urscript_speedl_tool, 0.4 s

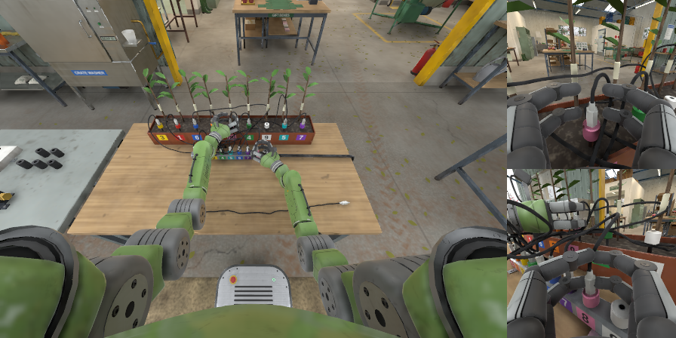R 13 628 587, -58 -1 81, 81 2 58, 0, tips 23 -3 130, 18 7 134, -18 9 130, -18 -13 132. L -115 563 720, 39 0 92, 92 -1 -39, 24, tips 18 20 130, 18 -20 131, -18 -20 131, -18 23 131. Base. Head 0 55. Camera 1518, 0 82 57, 100 0 0

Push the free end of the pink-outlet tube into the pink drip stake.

speedl(in_tool([0.000, 0.000, 0.000, 0.00, 0.00, 0.00]), a=5) # right
rq_move(244) # right
set_thumb([0.003, -0.096, 0.062]) # right
set_index([0.000, 0.126, 0.104]) # right
set_middle([0.000, 0.112, 0.085]) # right
set_ring([0.000, -0.111, 0.090]) # right
speedl(in_tool([0.000, 0.000, 0.000, 0.00, 0.00, 0.00]), a=5) # left
rq_move(206) # left
set_thumb([0.000, 0.000, 0.000]) # left
set_index([0.000, 0.000, 0.000]) # left
set_middle([0.000, 0.000, 0.000]) # left
set_ring([0.000, -0.006, 0.001]) # left
set_base([0.000, 0.000, 0.000])
set_head([0.00, 0.00])
